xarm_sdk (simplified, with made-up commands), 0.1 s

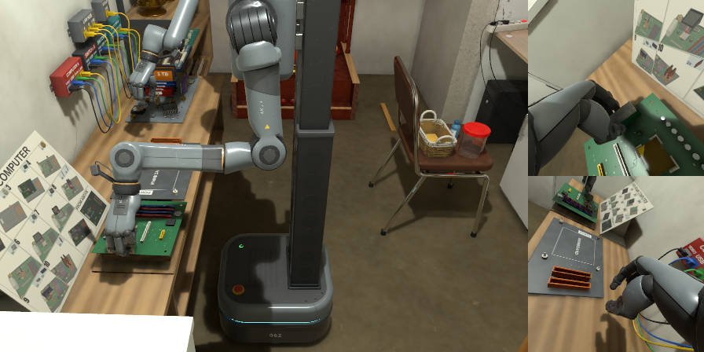R 452 -150 154, 0 0 -100, 50 87 0, 11, tips 17 27 124, 25 65 125, 6 44 75, -13 40 67. L 387 469 81, -1 -9 -100, -8 -99 9, 18, tips 16 -29 123, 25 -63 124, 6 -63 124, -13 -41 58. Base. Camera 34 1249 872, 1 -80 -60, -100 0 0
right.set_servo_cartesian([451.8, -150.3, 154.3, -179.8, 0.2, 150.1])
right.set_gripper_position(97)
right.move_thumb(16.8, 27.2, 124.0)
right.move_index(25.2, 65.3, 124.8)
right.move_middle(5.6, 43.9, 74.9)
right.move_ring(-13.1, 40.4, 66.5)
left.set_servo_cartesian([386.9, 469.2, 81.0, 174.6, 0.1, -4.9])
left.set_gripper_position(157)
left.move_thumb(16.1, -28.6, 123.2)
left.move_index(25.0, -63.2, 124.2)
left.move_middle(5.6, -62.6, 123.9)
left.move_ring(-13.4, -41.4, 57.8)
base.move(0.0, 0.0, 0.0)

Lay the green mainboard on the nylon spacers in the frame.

right.set_servo_cartesian([451.8, -150.5, 154.4, -179.8, 0.2, 150.1])
right.move_thumb(17.0, 27.3, 124.0)
right.move_index(25.0, 65.4, 124.8)
right.move_middle(5.6, 43.9, 74.4)
right.move_ring(-13.2, 40.5, 66.1)
left.set_servo_cartesian([390.1, 444.2, 94.9, 174.2, 0.2, -4.9])
left.set_gripper_position(23)
left.move_thumb(22.1, -70.5, 101.3)
left.move_index(23.1, -41.9, 115.4)
left.move_middle(5.6, -41.8, 113.1)
left.move_ring(-13.2, -41.3, 57.9)
